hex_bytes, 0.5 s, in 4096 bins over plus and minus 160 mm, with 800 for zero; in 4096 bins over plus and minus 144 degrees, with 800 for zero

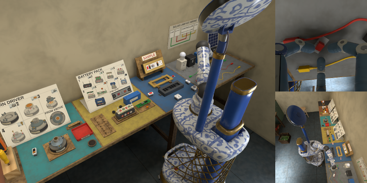R 611 1121 1600, -1 100 1, 100 1 -6, 28, tips 0 -22 133, 19 11 133, -19 11 133. Base. Camera 1138, 0 62 78, 100 0 0

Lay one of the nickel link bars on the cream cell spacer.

80C7F489A8017FE7FADB48008467FB7B87D48038457E27FF800800800
